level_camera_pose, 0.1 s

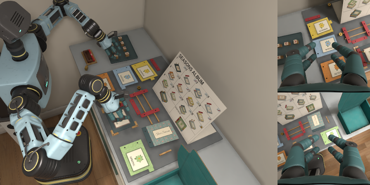R -33 804 505, 50 87 0, 1 0 -100, 22, tips 19 -19 131, 19 19 131, -19 19 131, -19 -20 131. L -96 919 1005, 57 82 5, 9 0 -100, 39, tips 19 28 131, 19 -28 131, -19 -28 131, -19 28 131. Base. Camera 1132, 3 79 61, 100 -4 0
R492701376550587500501500400022t500500500i500500500m500500500r500500500 L476730501557582505509500400039t500500500i500500500m500500500r500500500 B500500500

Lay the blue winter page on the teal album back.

R492701377550587500501500400022 L476730502557582505509500400040i500499500 B519507479
